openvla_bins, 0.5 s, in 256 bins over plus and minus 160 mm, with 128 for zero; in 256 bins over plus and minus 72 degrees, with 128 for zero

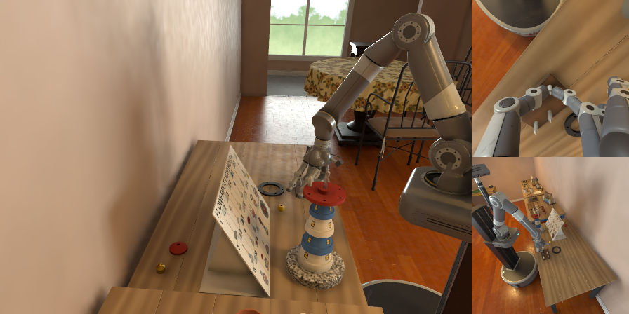R 314 116 1407, -7 92 39, -81 18 -56, 5, tips 0 -15 175, 30 111 168, 0 13 177, -30 109 170. Base. Camera 759, 1 -90 -43

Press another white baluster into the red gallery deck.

128 116 119 128 127 128 0 128 128 128 128 123 131 128 128 128 128 122 132 128 128 128
